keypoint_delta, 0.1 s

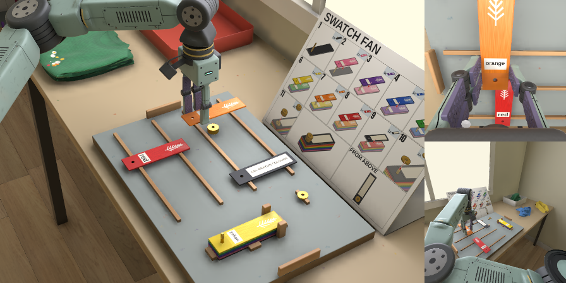R -21 810 1104, 0 100 0, 51 0 -86, 39. Base. Camera 903, 1 63 78, 100 -1 0

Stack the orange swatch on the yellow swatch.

R510489447505500491496499506 B500500500
